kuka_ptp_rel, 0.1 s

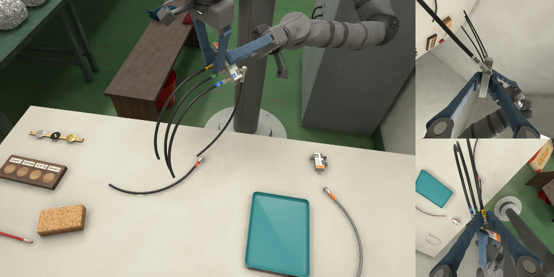R joints 96 6 -70 43 136 -141 -48, 668 -78 315, -5 4 -100, -65 -76 0, 10. L joints 47 30 -60 110 -9 -29 24, 636 -49 305, 75 -65 12, 35 54 77, 16. Camera 1228 13 753, -61 -13 -78, -16 99 -4

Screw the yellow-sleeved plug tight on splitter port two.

R: GRIP(20.9)
L: GRIP(0.2)
